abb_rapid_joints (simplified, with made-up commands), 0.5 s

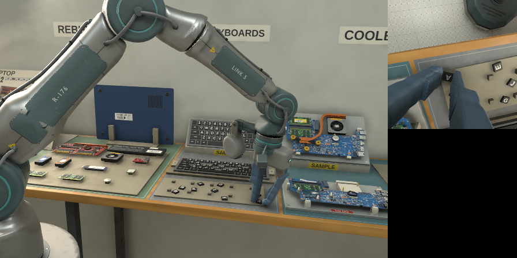R joints 34 36 90 7 58 -38, 529 -305 19, 0 12 -99, -1 99 12, 18. Torso joints 27. Base. Camera -217 -658 427, 77 58 -27, 60 -80 2
MoveAbsJ [33.9,36.2,90.0,6.7,57.6,-38.4], v10, fine, tool0;
g_MoveTo 18.4;
Set_torso [26.6];
Set_base [0.0,0.0,0.0];

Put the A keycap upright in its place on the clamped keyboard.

MoveAbsJ [34.8,36.1,90.1,7.3,56.1,-27.6], v30, fine, tool0;
